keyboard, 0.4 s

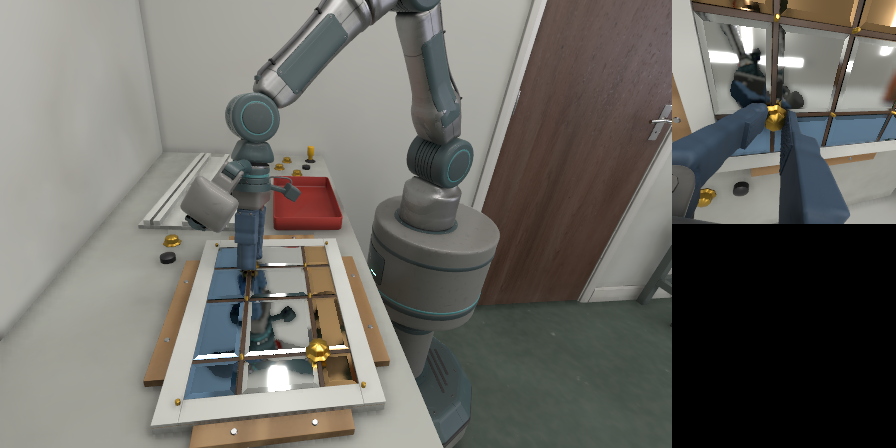R -129 369 515, -2 98 -22, -7 -22 -97, 22. Base. Camera 405, 4 48 88, 100 -8 0

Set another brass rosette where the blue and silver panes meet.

> a7 r1 w4 e42 x9
